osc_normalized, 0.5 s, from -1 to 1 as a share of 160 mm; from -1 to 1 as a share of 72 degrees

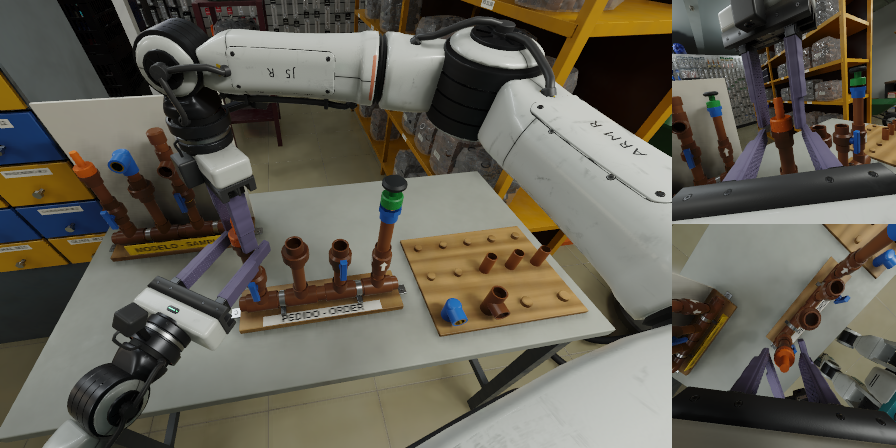R 508 -20 254, 0 0 -100, -96 -29 0, 55. L 510 -24 224, 68 -74 0, -74 -68 0, 62. Base. Head -24 45. Camera 144 -33 603, 65 -29 -71, -41 -91 0

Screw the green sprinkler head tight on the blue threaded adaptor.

[0.001, -0.001, 0.147, 0.000, 0.000, 0.000, 0.14, 0.000, 0.000, 0.000, 0.000, 0.000, 0.000, 0.02, 0.000, 0.000, 0.000, 0.000, 0.000]
